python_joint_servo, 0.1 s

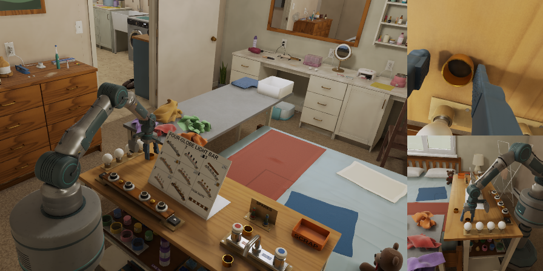R joints -16 56 78 0 45 -75, 664 177 822, 1 0 -100, -100 0 -1, 64. Torso joints 187. Base. Camera -485 -1060 1863, 72 52 -46, 62 -78 7
arm.servo_j([-0.272, 0.984, 1.368, -0.001, 0.780, -1.302])
arm.gripper.move(0.064)
torso.move(0.187)
base.move(0.000, 0.000, 0.000)

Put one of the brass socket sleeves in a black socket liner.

arm.servo_j([-0.272, 0.994, 1.360, -0.002, 0.778, -1.303])
